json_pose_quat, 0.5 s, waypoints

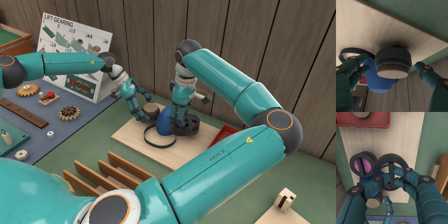R 506 -237 147, 3 4 -100, -98 22 -2, 3, tips 0 -10 144, 12 10 146, -12 10 146. L 624 -80 56, 4 -60 -80, 100 7 0, 87, tips 0 53 145, 12 -51 147, -12 -50 147. Base. Camera -99 -353 691, 74 20 -64, 27 -96 2
{"right": {"position": [0.506, -0.237, 0.147], "rotation": [0.024, -0.626, 0.780, 0.007], "gripper": 0.003, "thumb": [0.000, -0.010, 0.144], "index": [0.012, 0.010, 0.146], "middle": [-0.012, 0.010, 0.146]}, "left": {"position": [0.624, -0.080, 0.056], "rotation": [0.232, 0.645, 0.695, -0.217], "gripper": 0.087, "thumb": [0.000, 0.053, 0.145], "index": [0.012, -0.051, 0.147], "middle": [-0.012, -0.050, 0.147]}, "base": [0.000, 0.000, 0.000]}

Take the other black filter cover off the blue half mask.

{"right": {"position": [0.453, -0.294, 0.093], "rotation": [0.021, -0.626, 0.780, 0.011], "gripper": 0.000, "thumb": [0.000, 0.026, 0.116], "index": [0.012, -0.023, 0.125], "middle": [-0.012, -0.024, 0.126]}, "left": {"position": [0.619, -0.003, 0.096], "rotation": [0.231, 0.645, 0.696, -0.217], "thumb": [0.000, 0.052, 0.146], "middle": [-0.012, -0.052, 0.146]}}
